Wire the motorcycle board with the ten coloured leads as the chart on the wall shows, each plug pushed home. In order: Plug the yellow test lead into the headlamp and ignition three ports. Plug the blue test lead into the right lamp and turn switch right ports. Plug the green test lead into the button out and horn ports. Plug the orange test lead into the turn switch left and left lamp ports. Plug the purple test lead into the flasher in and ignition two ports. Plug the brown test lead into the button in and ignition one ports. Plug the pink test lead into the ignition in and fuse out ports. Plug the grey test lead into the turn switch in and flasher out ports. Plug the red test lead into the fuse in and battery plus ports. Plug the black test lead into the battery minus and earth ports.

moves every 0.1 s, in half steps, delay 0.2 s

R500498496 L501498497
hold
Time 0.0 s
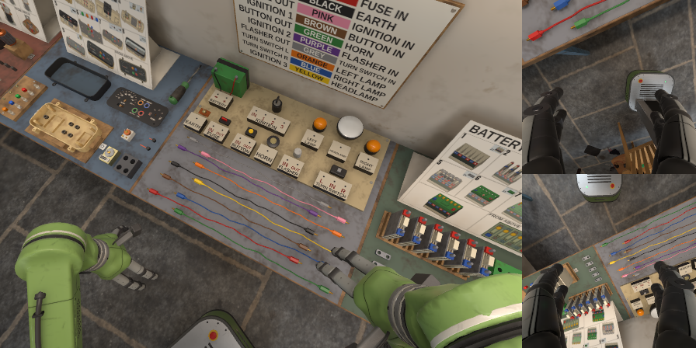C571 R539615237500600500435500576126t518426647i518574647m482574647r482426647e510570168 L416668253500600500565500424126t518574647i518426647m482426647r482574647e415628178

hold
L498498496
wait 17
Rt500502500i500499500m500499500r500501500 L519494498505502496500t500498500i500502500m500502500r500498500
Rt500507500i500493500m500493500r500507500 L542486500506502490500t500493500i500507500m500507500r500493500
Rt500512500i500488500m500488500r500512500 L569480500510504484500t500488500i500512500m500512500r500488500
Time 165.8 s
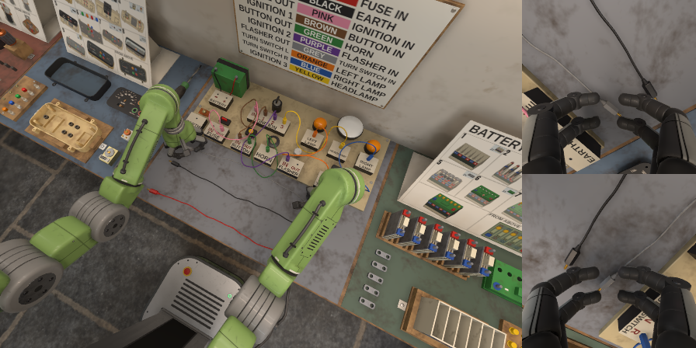C571 R540694288500600500489500599023t519481631i518520630m482519631r482481630e494646227 L436693339500600500412500452023t518519630i518480631m482481630r482519631e400652274

R496498500500538500500 L503500496500462500500
R496498502500538500500 L503498496500462500500
R495498503500538500500 L504498498500464500500
R495498503502536499500 L501500497500464500500
R496498500502536499500 L501498497500464500500
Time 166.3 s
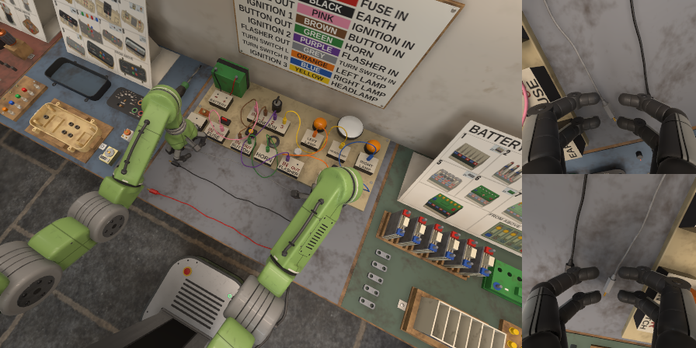C571 R539694289500600500527500596023t519481631i518520630m482519631r482481630e494644228 L438693339500600500436500423023t518519630i518480631m482481630r482519631e400651274

R496498500500530500500 L501498497500470500500
R497498499500520500500 L501498497500478500500
R497498499500510500500 L501498497500488500500
hold
L499498498
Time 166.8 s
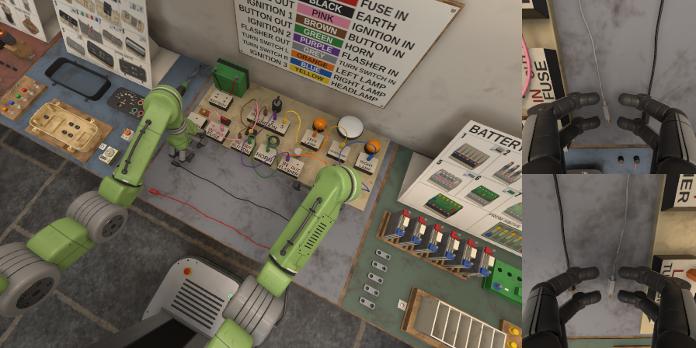C571 R539694289500600500545500589023t519481631i518520630m482519631r482481630e494643227 L438693339500600500453500412023t518519630i518480631m482481630r482519631e401650274

hold
R499500498 L497500499502500499500
R499502498504504498500 L500502500505494497500
R498504501505510497500 L501504502509488496500
R499508503509514496500 L504506503515482495500
R498512505512516492500 L504510503519478493500
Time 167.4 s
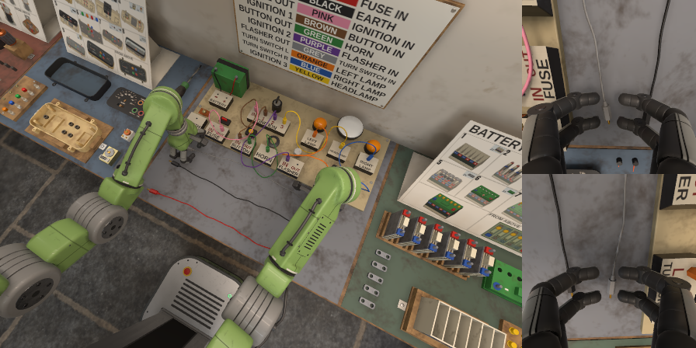C571 R539694290501600502548498588023t519481631i518520630m482519631r482481630e493644227 L439694340501600503457503410023t518519630i518480631m482481630r482519631e400651273

R499518503510514493500 L504514503519480493500
R498520501507510497500 L504518503514484493500
R498518501 L501520502509490496500
R498514501502502499500 L500518500
L499512498
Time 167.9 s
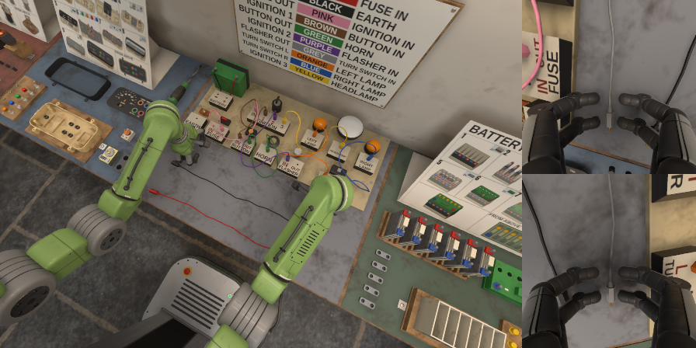C571 R539699291505599508556490582023t519481631i518520630m482519631r482481630e491648224 L440698341505598517472517406023t518519630i518480631m482481630r482519631e398657267

R499502498
hold
hold
Rt500502500i500498500m500497500r500502500 Lt500498501i500503500m500502501r500498501
Rt500504500i500495500m500495500r500505500 Lt500496501i500505500m500505501r500496501
Rt500504500 Li500505500m500505500r500495500
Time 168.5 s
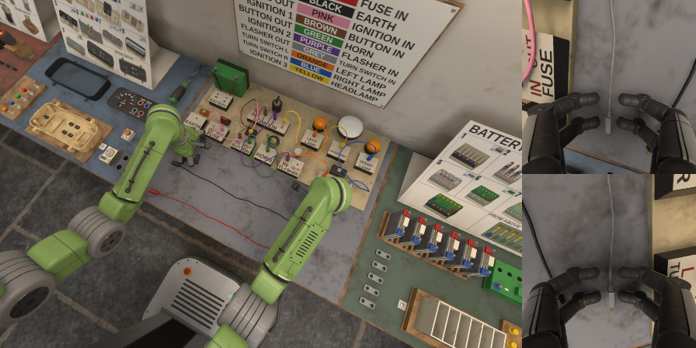C571 R539700291506599509556490582021t519482631i518519630m482518631r482482630e491649223 L440700341505598517472518406020t518518630i518482631m482481631r482518630e398657266

Rt500504500i500495500m500495500r500505500 Lt500497500i500505500m500506500r500495500
Rt500503500i500495500m500495500r500505500 Lt500497500i500505500m500506500r500495500
Rt500503500i500495500m500495500r500505500 Lt500497500i500505500m500505500r500495500
Rt500503500i500495500m500500499r500499500 Lt500497500i500505500m500500499r500501500
Rt500504500i500495500m500500499r500499499 Lt500496500i500505500m500500499r500501500
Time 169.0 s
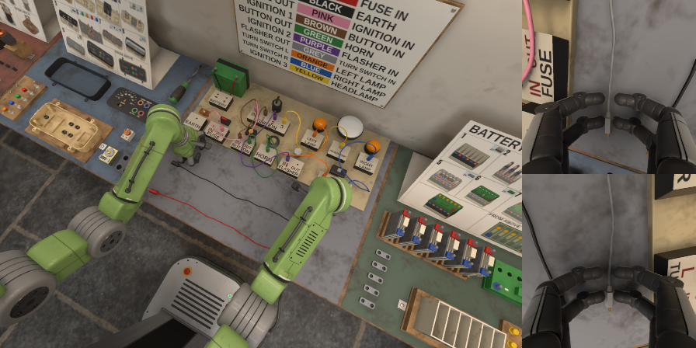C571 R539700291506599509556490582009t519487631i518512630m482513631r482487631e491649223 L440700341505598517472518406008t518513631i518488631m482488632r482513631e398657266

Rt500504500i500495500r500499499 Lt500496500i500505500
Rt500504500i500495500 Lt500496500i500505500
Rt500504500i500495500 Lt500496500i500505500
Rt500504500i500495500 Lt500496500i500506500
Rt500505499i500494499 Lt500495499i500506499
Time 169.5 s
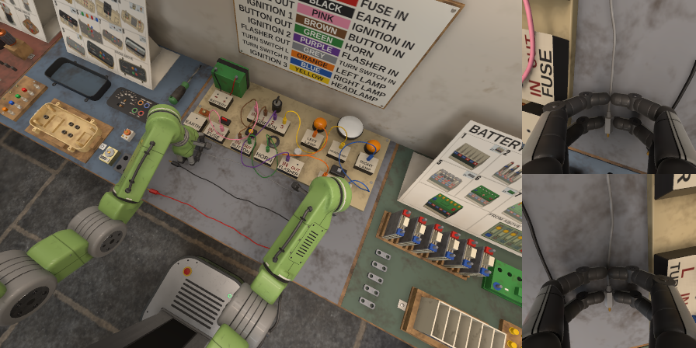C571 R539700291506599509556490582000t519492631i518506631m482513630r482486630e491649223 L440700341505598517472518406000t518508631i518494632m482487631r482513630e398657266

Rt500503497i500494496m500495498r500505498 Lt500497497i500506496m500505498r500496498
Rt500505496i500492495m500493497r500507497 Lt500495496i500508494m500507497r500493497
Rt500504496r500506498
Ri500493496m500495498
hold
